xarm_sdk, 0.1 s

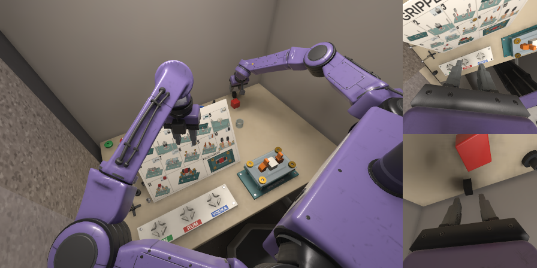R 710 -437 71, 42 -24 -88, 50 87 -1, 42. L 451 118 312, 0 0 -100, -76 -66 0, 37. Base. Camera 147 298 747, 51 -40 -77, -68 -73 -7
right.set_servo_cartesian([709.5, -437.4, 71.3, -179.7, 28.9, 150.3])
right.set_gripper_position(378)
left.set_servo_cartesian([451.5, 118.5, 312.4, -179.8, 0.1, -49.0])
left.set_gripper_position(332)
base.move(0.0, 0.0, 0.0)

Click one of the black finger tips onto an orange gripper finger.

right.set_servo_cartesian([714.6, -441.1, 65.7, -179.9, 30.2, 150.2])
left.set_servo_cartesian([451.0, 118.7, 312.5, -179.9, 0.2, -49.0])
